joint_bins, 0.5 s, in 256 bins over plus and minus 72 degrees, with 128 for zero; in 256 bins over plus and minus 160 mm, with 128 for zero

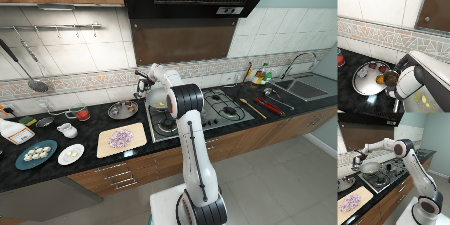R joints -1 33 71 22 48 -22, 827 151 185, -1 47 -88, 100 1 -1, 36, tips 22 27 177, 22 104 178, 9 64 89, -14 61 80, -31 60 72. Torso joints 524. Base. Head -16 42. Camera 23 133 679, 71 -21 -67, -28 -96 0

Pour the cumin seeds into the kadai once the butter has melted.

128 128 128 128 128 128 39 128 128 128 128 128 128 128 128 128 128 128 128 128 128 128 128 128 128 128 128 128
